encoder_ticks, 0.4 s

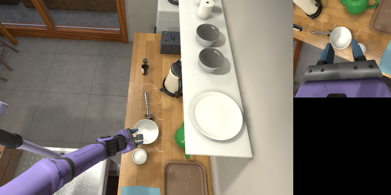R joints -79 9 -19 140 -123 19 -24, 516 324 262, 58 41 -70, 46 -88 -13, 50. Camera 556 121 1116, 0 44 -90, 100 5 2
1148,2150,1830,3641,645,2261,1771,50

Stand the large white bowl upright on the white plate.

1286,2296,1919,3631,342,2328,2063,50
